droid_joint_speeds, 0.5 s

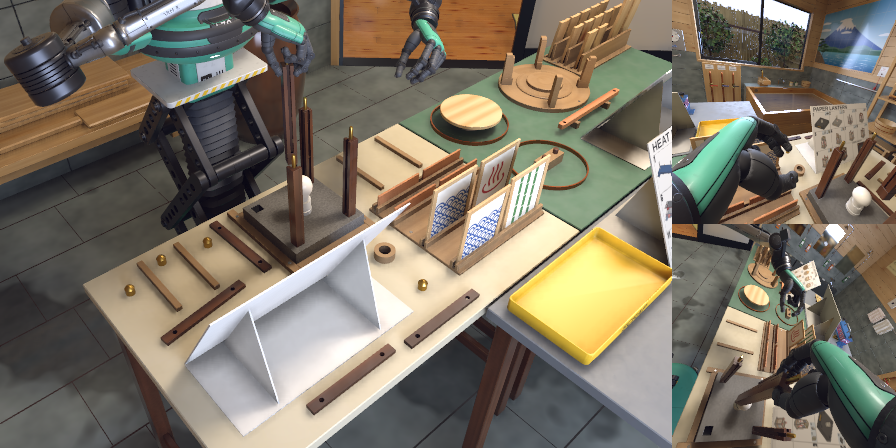R joints 96 48 -70 123 99 -71 9, 353 -17 391, -2 -1 -100, 35 94 -1, 17, tips 16 34 124, 22 67 124, 3 66 123, -10 40 66, -21 39 59. L joints -24 63 29 121 110 -45 8, 425 258 313, 7 -76 -64, -97 10 -22, 28, tips 15 -26 124, 24 -68 125, 6 -68 126, -10 -40 66, -22 -39 59. Torso joints 323. Base. Camera 1241 -667 980, -55 49 -67, 66 75 1

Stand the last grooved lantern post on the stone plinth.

[-0.42, 0.58, -0.04, 0.31, 0.23, 0.19, -0.99, 0.98, 0.000, 0.000, 0.000, 0.000, 0.000, 0.000, 0.000, 0.000, 0.000, 0.000, 0.000, 0.000, 0.000, 0.000, 0.000, 0.11, 0.16, -0.08, -0.05, 0.02, 0.00, 0.01, 0.71, 0.000, 0.000, 0.000, 0.000, 0.000, 0.000, 0.000, 0.000, 0.000, 0.000, 0.000, 0.000, 0.000, 0.000, 0.000, -0.004, 0.000, 0.000, 0.000]
